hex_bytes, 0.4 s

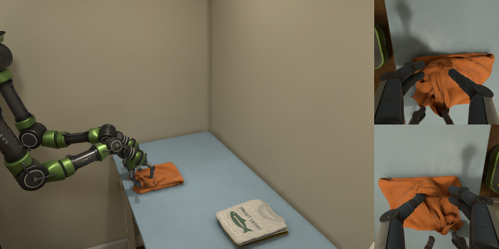R -225 836 1307, 23 97 8, -91 24 -34, 45, tips 0 -32 145, 12 31 147, -12 31 147. L -278 835 1432, 23 97 8, 91 -24 34, 46, tips 0 32 145, 12 -31 147, -12 -31 147. Base. Camera 1693, -1 39 92, 100 3 0

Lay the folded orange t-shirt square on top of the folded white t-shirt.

7FF7C179170680B7FCA378008008008008008008008008007F98507938FA7F47FDA1E800800800800800800800800800800800800
